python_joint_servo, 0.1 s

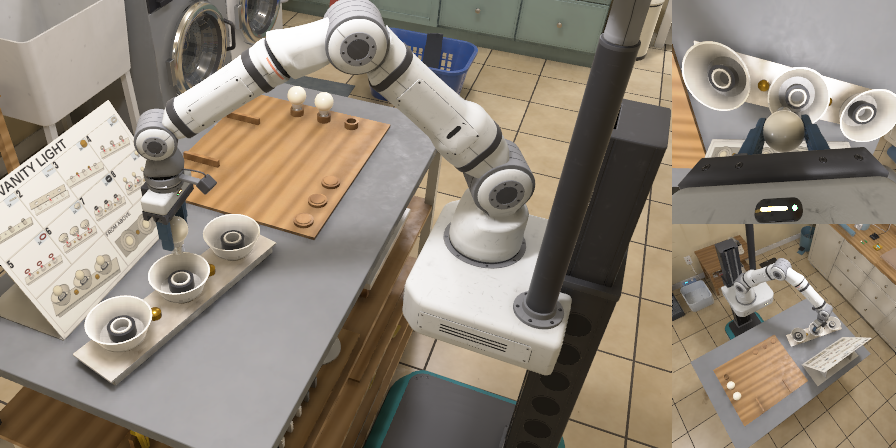R joints -29 39 84 0 57 -158, 597 294 156, 0 0 -100, -13 99 0, 49. Torso joints 552. Base. Camera -62 1081 1015, 29 -71 -64, -92 -40 2
arm.servo_j([-0.503, 0.681, 1.466, -0.003, 0.996, -2.765])
arm.gripper.move(0.049)
torso.move(0.552)
base.move(0.000, 0.000, 0.000)

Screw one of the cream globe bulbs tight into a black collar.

arm.servo_j([-0.578, 0.764, 1.309, -0.003, 1.069, -2.786])
arm.gripper.move(0.041)
